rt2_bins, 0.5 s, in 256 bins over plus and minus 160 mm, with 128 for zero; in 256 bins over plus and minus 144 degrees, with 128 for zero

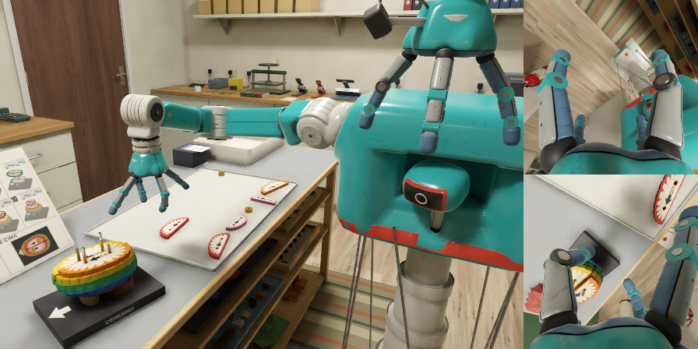R 269 -586 185, 0 0 -100, 27 96 0, 61, tips 0 -37 123, 96 0 109, 0 37 123, -96 0 108. L 419 -18 457, 0 0 -100, 0 -100 0, 126, tips 0 73 123, 73 0 123, 0 -73 123, -73 0 123. Base. Camera 865 -5 550, -84 -42 -35, -45 89 1

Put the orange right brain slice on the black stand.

0 23 128 111 128 128 129 132 128 128 128 128 128 128 128 128 128 128 128 128 128 128 128 128 128 128 0 128 128 128 128 128 128 128 128 128 128 128 128 128 128 128
